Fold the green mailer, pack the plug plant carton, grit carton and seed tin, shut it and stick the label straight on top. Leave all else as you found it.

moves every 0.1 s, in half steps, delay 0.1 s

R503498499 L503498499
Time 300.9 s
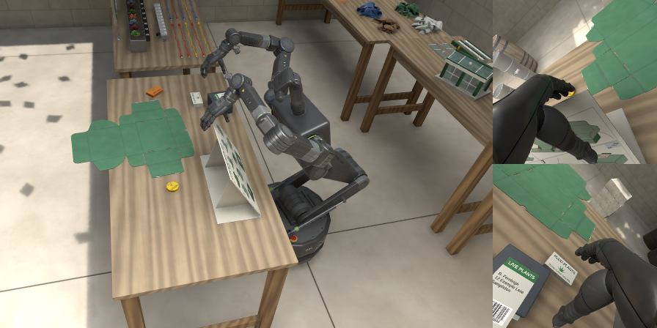C544 R480785717500600500409500459096t515488623i521606624m504606625r487607622l472604602e573756750 L488771594500600500591500542096t515512623i521394624m504394625r487393622l472396602e552742539

R503494499 L503494499
R504486501e496502509 L504486501e495500504
R506474499499500502500e494498515 L507474500499500502500e495496504
R506464499e494488520 L507464500e497486505
R506458499e494476520 L507458500e500476507
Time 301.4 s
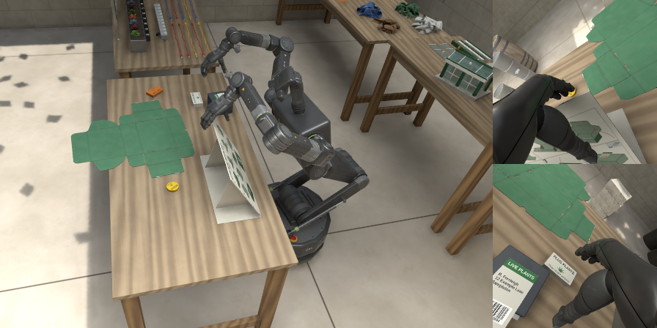C544 R480782717500600499409500459096t515488623i521606624m504606625r487607622l472604602e572755752 L488768595500600500591500542096t515512623i521394624m504394625r487393622l472396602e551741540

R504452501e492468519 L504450501e503470509
R503446499502500501500e490466518 L503446499e504468512
R501444498e490464515 L501446498e504466512
R501448498e493462514 L501450498501500503500e506466512
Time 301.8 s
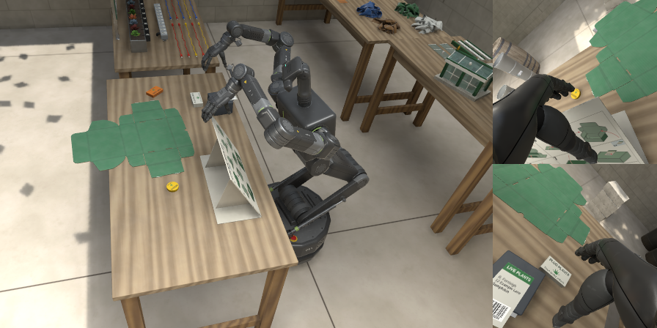C544 R481771717499600500409499459096t515488623i521606624m504606625r487607622l472604602e570748755 L489757595500600500591500542096t515512623i521394624m504394625r487393622l472396602e552734542

R504456498e494462513 L503456499e506466509
R504456498e495462514 L504456498e508464510
R501454498e494460513 L504454498e506462512
R501452498e495460511 L501454498500500500500e506462512
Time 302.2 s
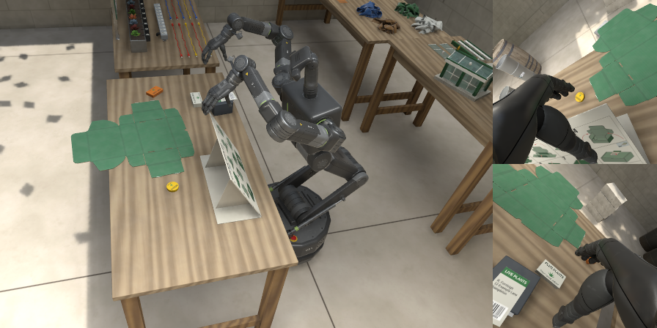C544 R481762717499600500409499459096t515488623i521606624m504606625r487607622l472604602e569740758 L489748595499600500591501542096t515512623i521394624m504394625r487393622l472396602e554727543

R501452498e493460510 L501454498e505462513
R501452498e493460510 L499452497e506460512
R499450497e492460509 L501452498e506460512
R499454497e494460508 L501456498e505462511
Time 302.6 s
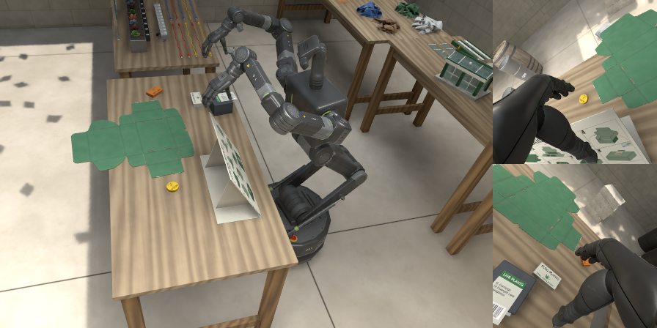C544 R481753717499600500409499459096t515488623i521606624m504606625r487607622l472604602e568731760 L489738595499600500591501542096t515512623i521394624m504394625r487393622l472396602e556719546

R499454497e495460507 L499456497e505462511
R501452498e494462505 L499454497e504462512
R501456498e494466505 L499458497e502466511
R501458496e494464505 L499458497e503466509
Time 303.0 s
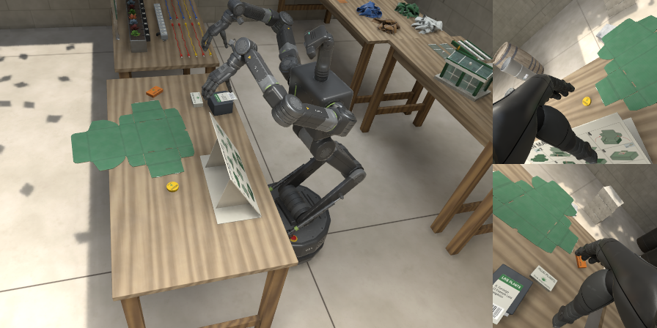C544 R481743717499600500409499459096t515488623i521606624m504606625r487607622l472604602e566724761 L488729595499600500591501542096t515512623i521394624m504394625r487393622l472396602e557711547

R501456496e495460504 L501458498501500498500e503464509
R499456497e493462503 L502456497e502464511
R501458498e493466503 L501460496e500468510
R499460497e493466503 L499462497e499468509
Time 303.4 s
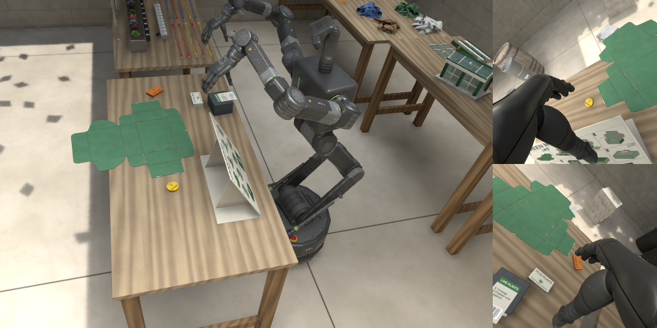C544 R481735717499600500409499459096t515488623i521606624m504606625r487607622l472604602e565716762 L488721595500600500591500542096t515512623i521394624m504394625r487393622l472396602e557704549

R499456497500500500500e493462503 L499460497e499466509
R499456497e493460503 L499456497e499466509
R501452496e494460501 L502454497e498466511
R501456496e494462501 L501458498e496468509
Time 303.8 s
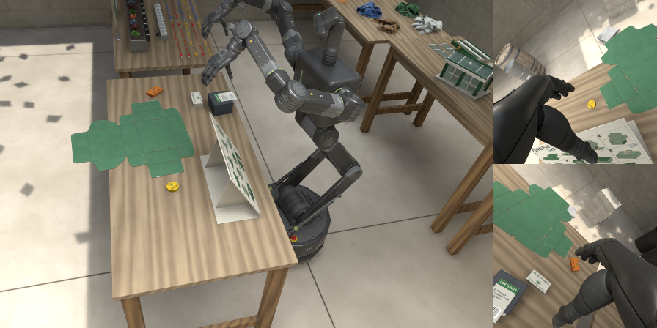C544 R480727717500600500409500459096t515488623i521606624m504606625r487607622l472604602e564708762 L488713595500600500591500542096t515512623i521394624m504394625r487393622l472396602e557698550

R501458498501500498500e496462502 L499462497e496472509
R501460498e499462502 L499462497e494474508
R501468498e502462501 L499468497e493480507
R499476497e503470502 L501478498e491488506
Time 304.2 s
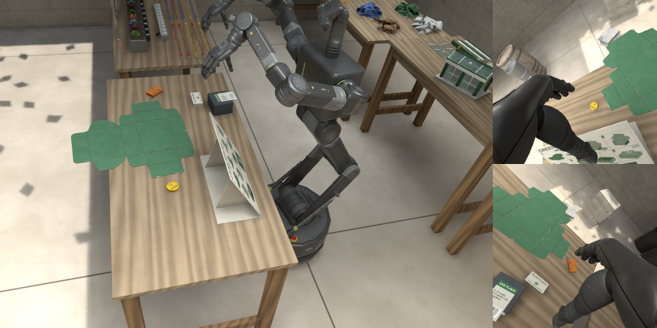C544 R480718717500600500409500459096t515488623i521606624m504606625r487607622l472604602e564700763 L488705595500600500591500542096t515512623i521394624m504394625r487393622l472396602e556693551

R501486498 L502488497e491500506
Le493508507
R502496497
hold
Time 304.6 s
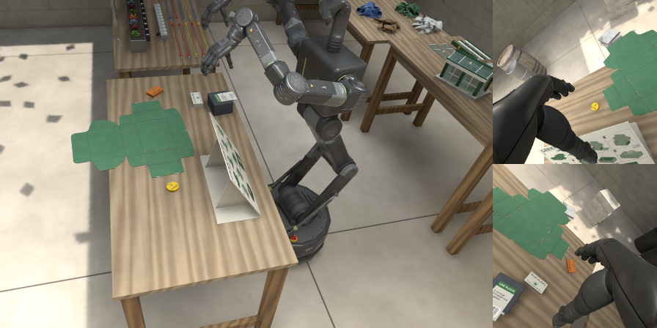C544 R480717717500600500409501459096t515488623i521606624m504606625r487607622l472604602e564698763 L488703594500600500591500542096t515512623i521394624m504394625r487393622l472396602e555693551

L503494499
hold
hold
Li499500500m500505500r500501500
Li497500500m500529496r500518501l500505503
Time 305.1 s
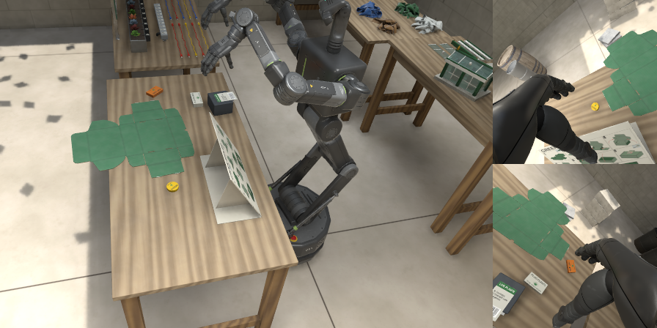C544 R480716717500600500409500459096t515488623i521606624m504606625r487607622l472604602e564698763 L488703594500600500591500542096t515512623i521394624m504394625r487393622l472396602e555693551

Li496500500m501554477r501548490l503533506
Li495500500m502554460r502563461l507560489
Lm502533454r502546449l507559461
Lm501512470r502520458l502532454
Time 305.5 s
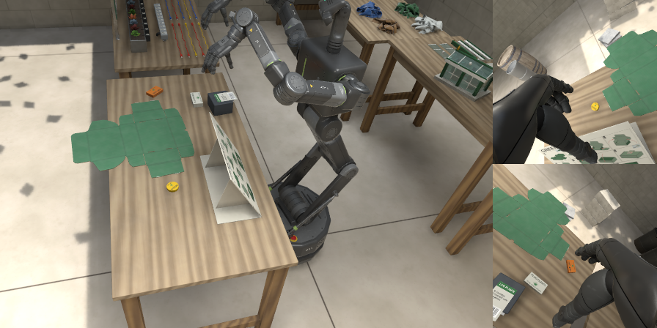C544 R480716717500600500409500459096t515488623i521606624m504606625r487607622l472604602e564698763 L488703594500600500591500542074t515512623i516395624m505451596r489452600l477443603e555693551

Lm500501488r501503482l501507468
Lm500501496l501499490
Lr500500495l501500495
Ri499500500m500495500r500499500
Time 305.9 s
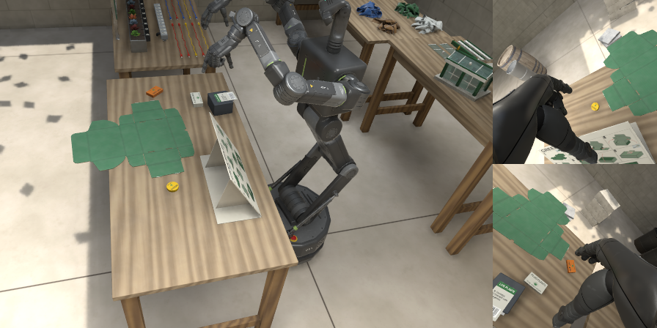C544 R480716717500600500409500459096t515488623i521606624m504606625r487607622l472604602e564698763 L488703594500600500591500542072t515512623i515395624m506456575r490460570l479461562e555693551

Ri497500500m500471496r500482501l500495503 Lr500499497l500500498
Ri495500500m501446477r501452490l503467506 Lr500500499
Ri495500500m502446460r502437461l507440489
Rm502467454r502454449l507441461
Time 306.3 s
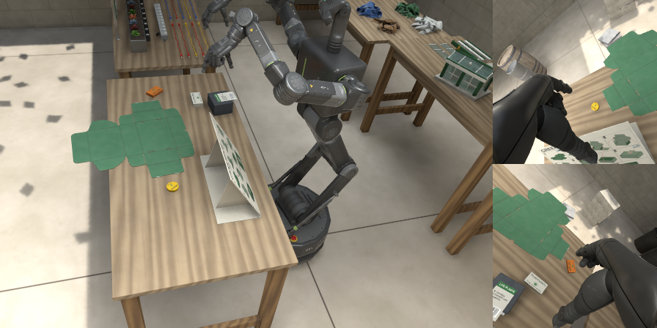C544 R480716717500600500409500459082t515488623i517605624m505565614r488573619l474585609e564698763 L488703594500600500591500542072t515512623i515395624m506457574r490460566l479461560e555693551

Rm501488470r502480458l503468454
Rm500499488r501497482l501493467
Rm500499496l501501490
Rr500500495l500500496
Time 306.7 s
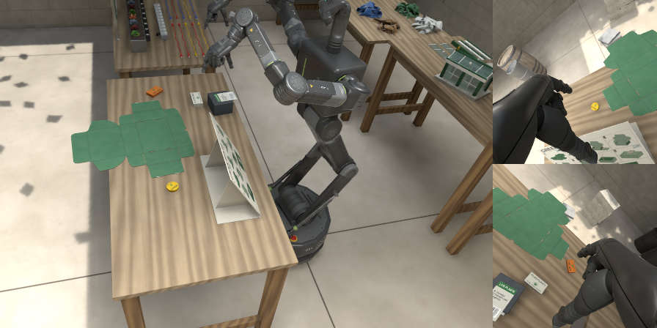C544 R480716717500600500409500459072t515488623i515605624m506544576r490540571l478539562e564698763 L488703594500600500591500542071t515512623i515395624m506457574r490460566l479461560e555693551

Rl500500498 B500503500
Rl500500498 B500510499
B500518497
B500525496
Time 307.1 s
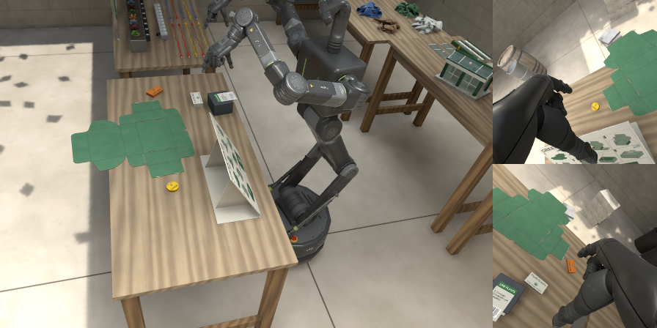C544 R481717716501600500409500459072t515488623i515605624m506543574r490540566l479539560e566698759 L488703594500600500591500541071t515512623i515395624m506457574r490460566l479461560e557693548

B500532495
B499540494
B499546493
B500551493
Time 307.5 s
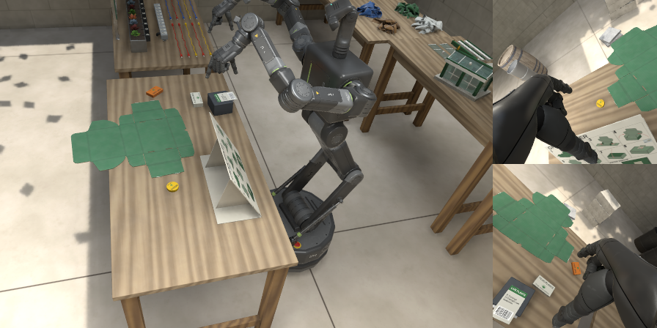C544 R489716703500600500408501460072t515488623i515605624m506543574r490540566l479539560e574698746 L494703581500600500592500540071t515512623i515395624m506457574r490460566l479461560e562693534

B500557492
B500562491
B499565490
B500569490
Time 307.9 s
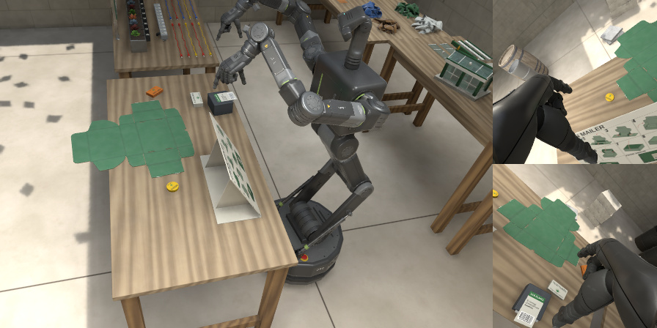C544 R500716684500600500407500463072t515488623i515605624m506543574r490540566l479539560e588698723 L503703562500600500593500538071t515512623i515395624m506457574r490460566l479461560e570693512

B500571490
B500573490
B499574489
B500575489
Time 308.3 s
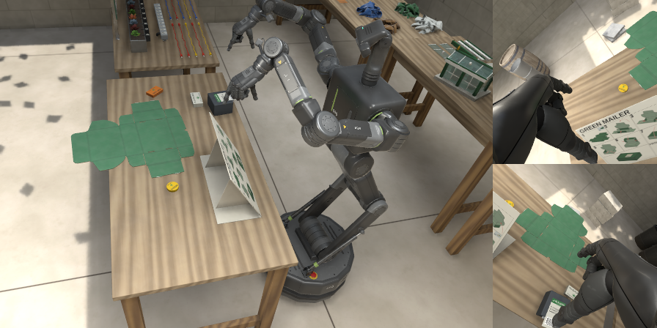C544 R514716660500600500406500465072t515488623i515605624m506543574r490540566l479539560e603698696 L513703537500600500594500535071t515512623i515395624m506457574r490460566l479461560e579693486

B500573489
B500572490
B499570490
B499566490
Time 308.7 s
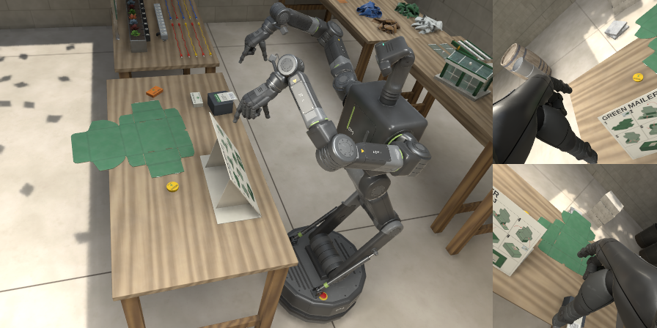C544 R528716634500600500405500468072t515488623i515605624m506543574r490540566l479539560e617698668 L523703512500600500595500532071t515512623i515395624m506457574r490460566l479461560e587693459

B500563490
B500559491
B500552493
B500546494
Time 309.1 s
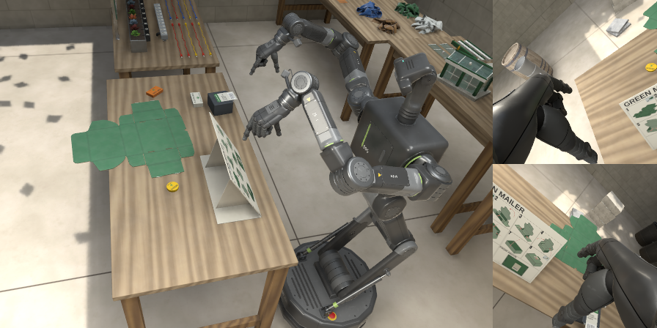C544 R539716613500600500404500471072t515488623i515605624m506543574r490540566l479539560e629698645 L531703490500600500596500529071t515512623i515395624m506457574r490460566l479461560e592693437

B500541494
B500535494
B499528496
B499520497
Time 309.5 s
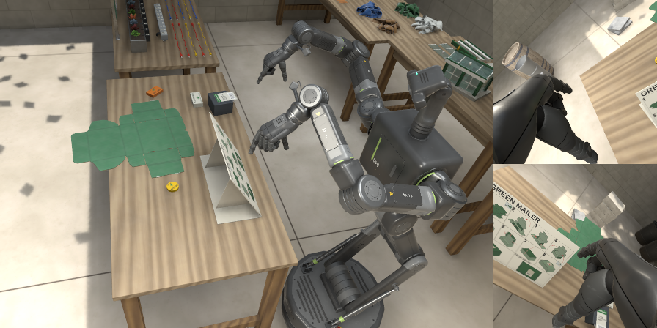C544 R545716599500600500404500473072t515488623i515605624m506543574r490540566l479539560e635698631 L535703477500600500596500528071t515512623i515395624m506457574r490460566l479461560e596693424

B500512499
hold
hold
hold
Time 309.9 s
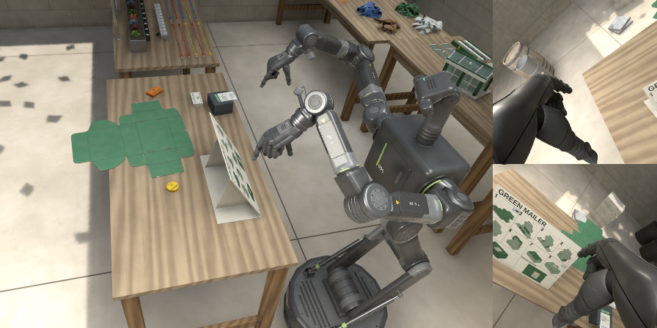C544 R547716595500600500404500473072t515488623i515605624m506543574r490540566l479539560e636698628 L536703473500600500596500527071t515512623i515395624m506457574r490460566l479461560e596693421

hold
hold
hold
hold
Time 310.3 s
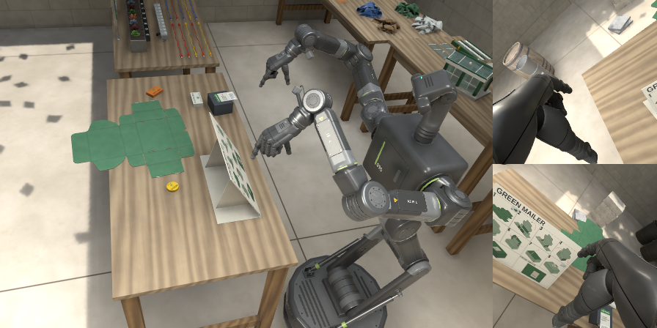C544 R547716596500600500404500473072t515488623i515605624m506543574r490540566l479539560e636698628 L536703474500600500596500527071t515512623i515395624m506457574r490460566l479461560e596693421

hold
hold
hold
L502498497
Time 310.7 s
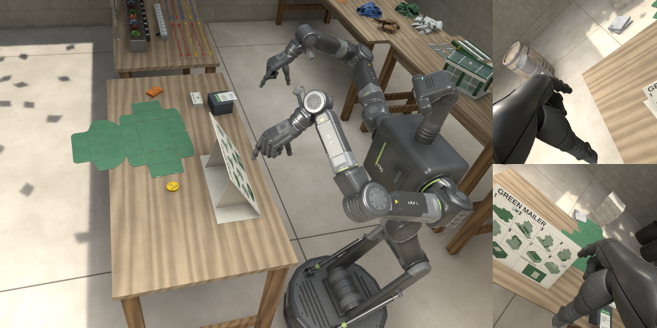C544 R547716595500600500404500473072t515488623i515605624m506543574r490540566l479539560e636698628 L536703474500600500596500527071t515512623i515395624m506457574r490460566l479461560e596693421

hold
hold
hold
B500502497
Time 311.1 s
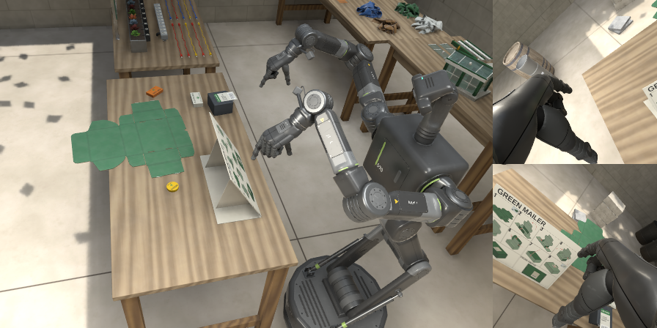C544 R547716595500600500404500473072t515488623i515605624m506543574r490540566l479539560e636698628 L536703473500600500596500527071t515512623i515395624m506457574r490460566l479461560e596693421

B500507490
B500512482
B500517475
B501522469
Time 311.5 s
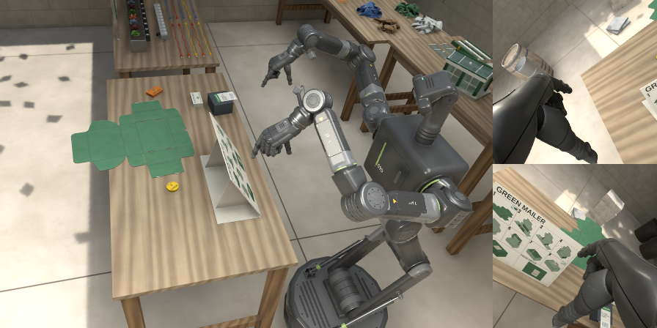C544 R551717597500600500403500476072t515488623i515605624m506543574r490540566l479539560e643698625 L536703475500600500597500524071t515512623i515395624m506457574r490460566l479461560e594693419

B501528462
B501532456
B502536450
B502539444
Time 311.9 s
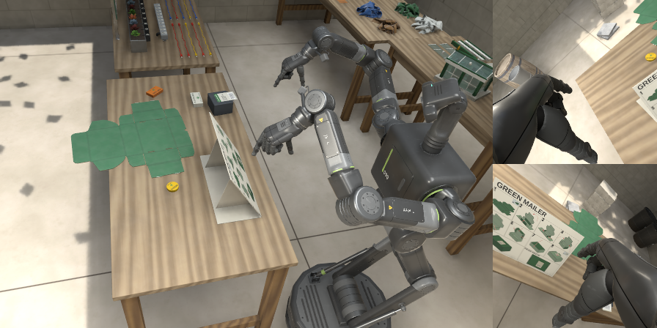C544 R566716596500600500401500488072t515488623i515605624m506543574r490540566l479539560e662698613 L537703477500600500599500513071t515512623i515395624m506457574r490460566l479461560e588693415

B503543438
B503546434
B503551428
B503554423
